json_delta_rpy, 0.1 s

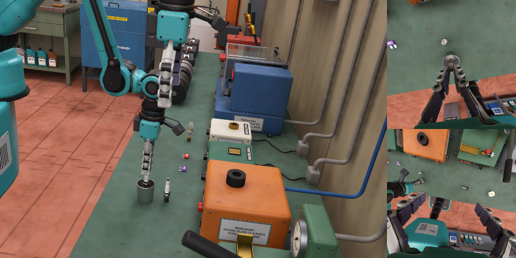R 563 -113 435, 0 0 -100, 0 -100 0, 116. L 486 124 116, -5 0 -100, 0 -100 0, 10. Camera 642 -794 693, -3 90 -43, 99 8 10

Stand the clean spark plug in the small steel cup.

{"left": {"position": {"x": 0.6, "y": 0.0, "z": -4.7}, "grip": 0.00}}
